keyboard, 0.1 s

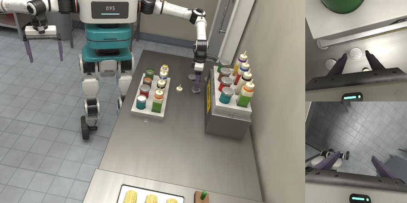R -450 723 1081, 0 100 0, -97 0 -26, 128. L 367 890 1200, 13 99 -3, -24 0 -97, 75. Base. Camera 1780, 7 66 75, 99 -11 0

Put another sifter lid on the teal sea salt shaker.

-
